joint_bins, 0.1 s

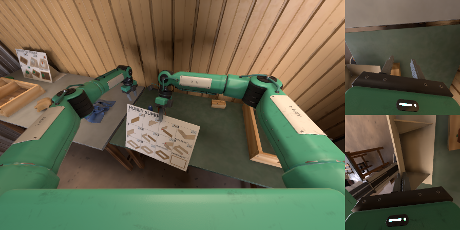R joints 84 13 -94 82 -66 84 -1, 517 62 1090, -46 18 -87, 81 -32 -49, 3. L joints 77 20 -86 35 83 -80 75, 804 300 987, -1 1 -100, 87 -49 -1, 48. Torso joints 793. Base. Head 0 50. Camera 135 2 1579, 64 0 -77, 0 -100 0

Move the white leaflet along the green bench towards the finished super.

132 138 126 144 131 125 132 0 129 128 128 129 128 127 128 111 126 128 128 128 128 128
